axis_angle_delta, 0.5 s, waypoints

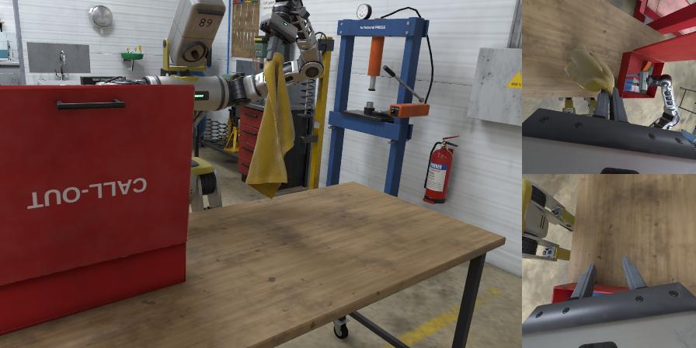R 395 -196 211, -16 55 -82, 96 27 -1, 47. L 391 124 547, 26 -40 -88, -3 -92 40, 5. Base. Camera 1470 -650 573, -78 55 -28, 56 83 5

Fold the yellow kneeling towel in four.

right position: 0.5 3.0 -1.2; rotation: 0.86 0.32 0.40 10.4; gripper: 4.4
left position: -1.2 -1.6 0.1; rotation: 0.13 -0.23 -0.97 20.6; gripper: 0.0
base: 0.0 0.0 0.0
